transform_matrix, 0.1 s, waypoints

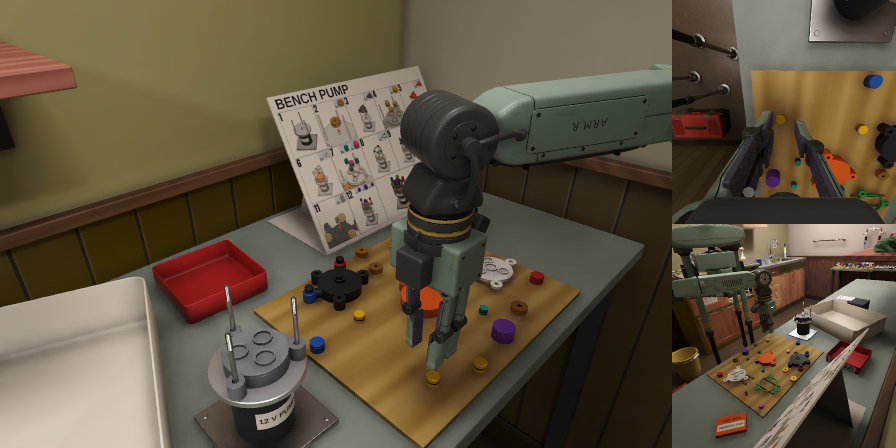R 547 111 862, 0 0 -100, 93 37 0, 27. Base. Camera 200 349 1237, 83 -31 -47, -36 -93 -2
matrix: -0.369 0.929 0.001 0.547 0.929 0.369 0.001 0.111 0.001 0.002 -1.000 0.862; gripper: 0.027
base: 0.000 0.000 0.000

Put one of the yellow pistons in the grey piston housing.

matrix: -0.373 0.928 0.000 0.545 0.928 0.373 -0.005 0.102 -0.004 -0.002 -1.000 0.850
base: 0.000 0.001 0.001
